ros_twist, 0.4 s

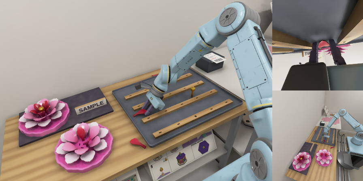R 575 89 21, 8 61 -79, -99 12 -1, 29. Base. Camera -27 386 615, 74 -32 -59, -45 -89 -8

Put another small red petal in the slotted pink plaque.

twist: {linear: {x: 0.000, y: 0.000, z: 0.034}, angular: {x: 0.00, y: 0.00, z: 0.00}}
gripper: {position: 0.019}
cmd_vel: {linear: {x: 0.000, y: 0.000}, angular: {z: 0.000}}
